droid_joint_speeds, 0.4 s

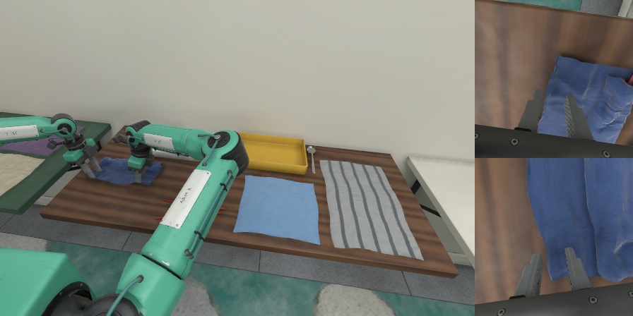R joints 105 21 -110 87 -69 66 -30, 632 -21 38, 0 21 -98, 100 -1 0, 31. L joints 104 38 -109 91 -70 71 -48, 636 164 37, -2 -22 -98, 99 -11 0, 30. Torso joints 473. Base. Camera -41 -431 698, 78 4 -62, 8 -100 4

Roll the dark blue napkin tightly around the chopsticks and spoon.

[0.00, 0.00, 0.00, 0.01, 0.00, -0.01, 0.01, 0.72, 0.00, 0.01, 0.00, 0.01, 0.00, 0.00, 0.01, 0.73, 0.000, 0.000, 0.000, 0.000]
